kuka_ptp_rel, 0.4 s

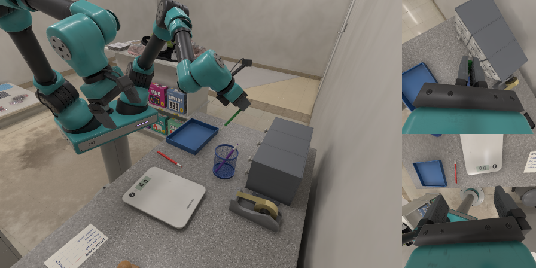R joints -15 21 88 -5 61 -3, 622 -189 1183, 17 31 -93, 33 -91 -24, 94. L joints -21 42 83 -70 74 116, 756 181 1137, 35 63 -69, 90 -43 6, 8. Camera 1123 -409 1480, -56 59 -58, 70 71 6

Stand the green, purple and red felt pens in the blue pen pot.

L: PTP_REL {A1 -3.01, A2 8.28, A3 -7.65, A4 -13.58, A5 8.65, A6 1.05}
L: GRIP(0.0)
